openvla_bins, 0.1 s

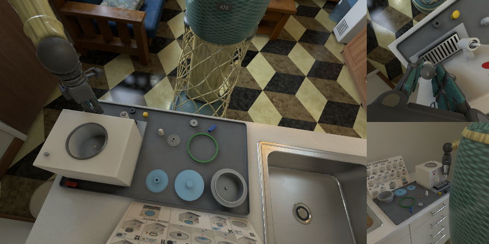R -330 -52 640, -7 49 87, 53 75 -39, 31. Base. Camera 708, 6 -46 -88

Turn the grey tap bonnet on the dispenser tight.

128 128 128 125 148 162 65 128 128 128
